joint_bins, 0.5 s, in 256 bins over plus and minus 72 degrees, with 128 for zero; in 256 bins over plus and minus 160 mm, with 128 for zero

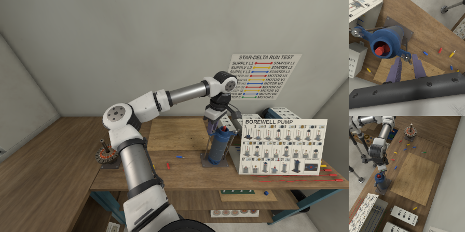R joints -50 104 73 108 71 101 60, 684 -53 253, 0 0 -100, -84 54 0, 26. Torso joints 637. Base. Camera 255 21 624, 78 19 -59, 24 -97 0

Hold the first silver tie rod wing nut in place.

130 133 125 123 123 131 123 60 128 128 128 128
